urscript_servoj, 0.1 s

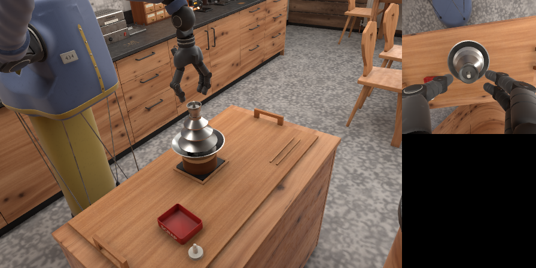R joints 124 16 -113 107 -68 26 109, 698 31 360, 1 1 -100, 34 94 1, 68, tips 0 -46 177, 15 44 178, -15 44 178. Torso joints 715. Base. Camera 1296 -820 863, -47 69 -55, 85 52 -8
servoj([2.1621, 0.2877, -1.9782, 1.8668, -1.1845, 0.4604, 1.9034])
rq_move(142)
set_thumb([0.000, -0.046, 0.177])
set_index([0.015, 0.044, 0.178])
set_middle([-0.015, 0.044, 0.178])
set_torso([0.715])
set_base([0.000, 0.000, 0.0000])

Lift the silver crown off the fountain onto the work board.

servoj([2.1321, 0.2880, -1.9857, 1.8733, -1.1746, 0.4258, 1.9094])
rq_move(141)
set_thumb([0.000, -0.047, 0.177])
set_index([0.015, 0.045, 0.178])
set_middle([-0.015, 0.045, 0.178])
set_base([0.000, 0.000, 0.0003])
